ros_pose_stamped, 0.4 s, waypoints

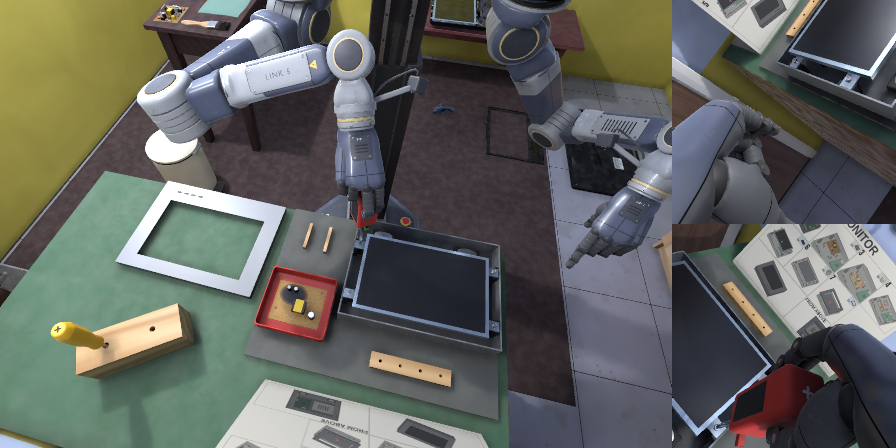R 399 -55 1073, 1 2 -100, 98 20 1, 35, tips 8 21 123, 25 69 125, 8 73 125, -10 43 55, -22 42 51. L 403 391 975, 0 0 -100, -83 56 0, 72, tips 15 13 123, 15 -106 124, 6 -44 75, -10 -40 66, -21 -39 60. Base. Camera 760 -86 1576, -52 -3 -86, -8 100 1
right_pose: {position: {x: 0.3989, y: -0.0546, z: 1.0732}, orientation: {x: -0.631, y: -0.775, z: -0.011, w: 0.004}}
right_gripper: {position: 0.0348}
right_thumb: {thumb_x: 0.0080, thumb_y: 0.0211, thumb_z: 0.1234}
right_index: {index_x: 0.0249, index_y: 0.0689, index_z: 0.1246}
right_middle: {middle_x: 0.0078, middle_y: 0.0731, middle_z: 0.1251}
right_ring: {ring_x: -0.0099, ring_y: 0.0431, ring_z: 0.0555}
right_little: {little_x: -0.0220, little_y: 0.0418, little_z: 0.0506}
left_pose: {position: {x: 0.4032, y: 0.3911, z: 0.9749}, orientation: {x: 0.471, y: -0.882, z: 0.000, w: 0.001}}
left_gripper: {position: 0.0724}
left_thumb: {thumb_x: 0.0154, thumb_y: 0.0127, thumb_z: 0.1227}
left_index: {index_x: 0.0151, index_y: -0.1058, index_z: 0.1236}
left_middle: {middle_x: 0.0062, middle_y: -0.0436, middle_z: 0.0745}
left_ring: {ring_x: -0.0096, ring_y: -0.0405, ring_z: 0.0657}
left_little: {little_x: -0.0214, little_y: -0.0390, little_z: 0.0601}
base: {forward: 0.0000, left: 0.0000, turn_left: 0.000}

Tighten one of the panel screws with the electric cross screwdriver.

right_pose: {position: {x: 0.3985, y: -0.0560, z: 1.0669}, orientation: {x: -0.636, y: -0.771, z: -0.010, w: 0.004}}
right_gripper: {position: 0.0190}
right_thumb: {thumb_x: 0.0230, thumb_y: 0.0619, thumb_z: 0.1080}
right_index: {index_x: 0.0211, index_y: 0.0516, index_z: 0.1197}
right_middle: {middle_x: 0.0054, middle_y: 0.0491, middle_z: 0.1161}
right_ring: {ring_x: -0.0100, ring_y: 0.0433, ring_z: 0.0551}
right_little: {little_x: -0.0217, little_y: 0.0418, little_z: 0.0506}
left_pose: {position: {x: 0.4036, y: 0.3912, z: 0.9747}, orientation: {x: 0.471, y: -0.882, z: 0.001, w: 0.001}}
left_gripper: {position: 0.0723}
left_index: {index_x: 0.0150, index_y: -0.1059, index_z: 0.1237}
left_middle: {middle_x: 0.0055, middle_y: -0.0436, middle_z: 0.0741}
left_ring: {ring_x: -0.0097, ring_y: -0.0407, ring_z: 0.0650}
left_little: {little_x: -0.0208, little_y: -0.0393, little_z: 0.0597}
base: {forward: 0.0000, left: 0.0001, turn_left: 0.000}
